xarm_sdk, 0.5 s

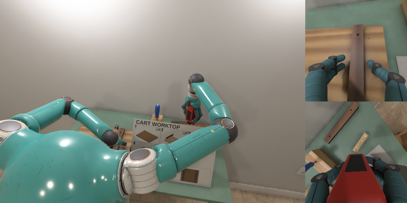R 533 -374 219, 3 -3 -100, -58 -81 1, 35, tips 0 -26 145, 12 27 146, -12 27 146. L 389 21 54, 56 19 -80, 10 -98 -17, 52, tips 0 35 146, 12 -34 147, -12 -34 147. Base. Camera -265 -321 886, 79 16 -60, 23 -97 3
right.set_servo_cartesian([533.3, -373.6, 219.0, 179.3, -2.3, -35.7])
right.set_gripper_position(238)
right.move_thumb(0.0, -25.8, 145.0)
right.move_index(11.5, 26.6, 146.2)
right.move_middle(-11.5, 26.6, 146.2)
left.set_servo_cartesian([388.6, 21.5, 53.9, -168.2, -34.7, -1.1])
left.set_gripper_position(350)
left.move_thumb(0.0, 35.2, 145.7)
left.move_index(11.5, -33.7, 146.8)
left.move_middle(-11.5, -34.0, 146.7)
base.move(0.0, 0.0, 0.0)

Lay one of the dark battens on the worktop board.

right.set_servo_cartesian([533.2, -373.5, 220.3, 179.3, -2.4, -35.7])
right.set_gripper_position(137)
right.move_thumb(0.0, 6.5, 130.8)
right.move_index(11.5, -3.2, 134.3)
right.move_middle(-11.5, -3.1, 134.3)
left.set_servo_cartesian([388.5, 21.9, 42.5, -168.3, -34.7, -1.1])
left.move_thumb(0.0, 34.7, 145.4)
left.move_index(11.5, -33.6, 146.6)
left.move_middle(-11.5, -34.1, 146.6)
base.move(-0.1, 0.0, 0.0)
